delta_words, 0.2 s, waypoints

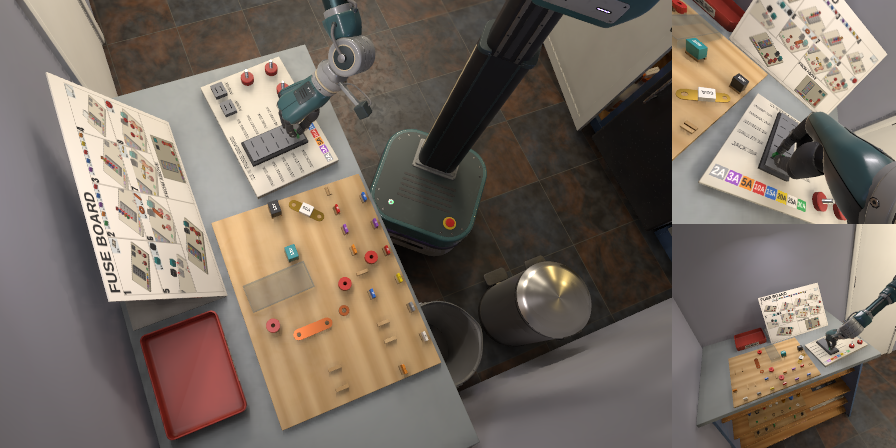R -1 986 530, -5 100 -2, -91 -6 -41, 0, tips 15 40 124, 17 55 126, 6 45 63, -10 43 55, -22 42 51. Base. Camera 1045, 8 95 31, 100 -8 0

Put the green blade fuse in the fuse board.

R right 0t503509497i501490497m500500501r500500500l501499501 B500500500
